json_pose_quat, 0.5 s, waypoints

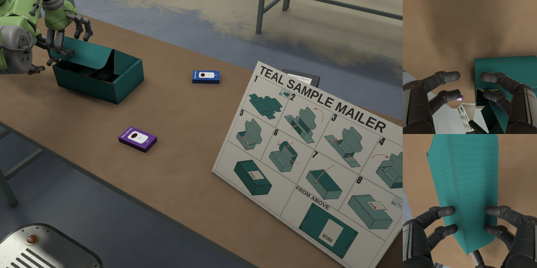R 486 32 935, 24 0 -97, -97 -1 -24, 47, tips 18 -32 131, 18 32 131, -18 32 130, -18 -30 131. L 433 127 853, 3 -55 -83, 100 2 3, 32, tips 18 24 130, 18 -24 130, -18 -24 131, -18 32 133. Base. Camera -188 -825 1494, 64 39 -67, 52 -85 0
{"right": {"position": [0.486, 0.032, 0.935], "rotation": [0.088, -0.707, 0.697, -0.086], "gripper": 0.047, "thumb": [0.018, -0.032, 0.131], "index": [0.018, 0.032, 0.131], "middle": [-0.018, 0.032, 0.130], "ring": [-0.018, -0.030, 0.131]}, "left": {"position": [0.433, 0.127, 0.853], "rotation": [0.214, 0.674, 0.680, -0.193], "gripper": 0.032, "thumb": [0.018, 0.024, 0.130], "index": [0.018, -0.024, 0.130], "middle": [-0.018, -0.024, 0.131], "ring": [-0.018, 0.032, 0.133]}, "base": [0.000, 0.000, 0.000]}

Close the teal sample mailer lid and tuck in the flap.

{"right": {"position": [0.484, 0.032, 0.907], "rotation": [0.113, -0.704, 0.692, -0.111], "gripper": 0.048, "index": [0.018, 0.031, 0.131], "middle": [-0.018, 0.030, 0.131], "ring": [-0.018, -0.031, 0.131]}, "left": {"position": [0.431, 0.127, 0.845], "rotation": [0.202, 0.672, 0.684, -0.199], "thumb": [0.019, 0.024, 0.130], "middle": [-0.018, -0.024, 0.130], "ring": [-0.018, 0.030, 0.136]}}
